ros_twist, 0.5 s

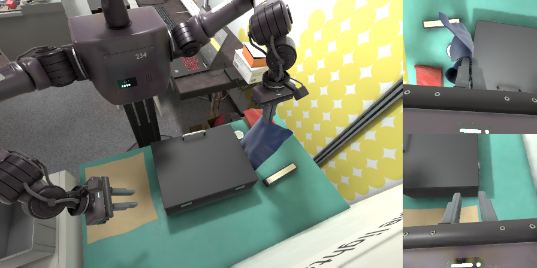R 506 -143 253, 6 70 -71, 100 -9 0, 28. L 488 323 378, 21 4 -98, -9 -99 -6, 3. Base. Camera 743 -65 848, -50 30 -82, 44 90 6

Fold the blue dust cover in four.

right_twist: {linear: {x: 0.000, y: -0.001, z: 0.000}, angular: {x: 0.00, y: 0.00, z: 0.00}}
right_gripper: {position: 0.028}
left_twist: {linear: {x: -0.003, y: -0.102, z: -0.021}, angular: {x: 0.14, y: -0.01, z: 0.01}}
left_gripper: {position: 0.000}
cmd_vel: {linear: {x: 0.000, y: 0.000}, angular: {z: 0.000}}
